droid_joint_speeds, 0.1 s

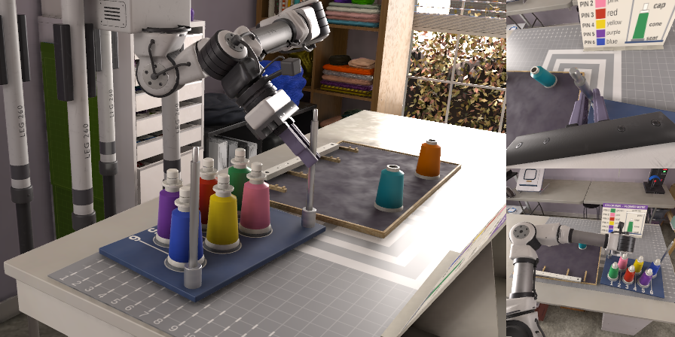R joints -25 112 88 112 113 95 75, 769 -195 138, 68 22 -70, 32 -95 1, 11. Torso joints 638. Base. Camera 1244 -1022 436, -55 77 -32, 81 59 4

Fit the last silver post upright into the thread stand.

[0.02, -0.05, 0.09, 0.03, 0.07, -0.03, -0.06, 1.00, -0.001, 0.000, 0.000, 0.00]
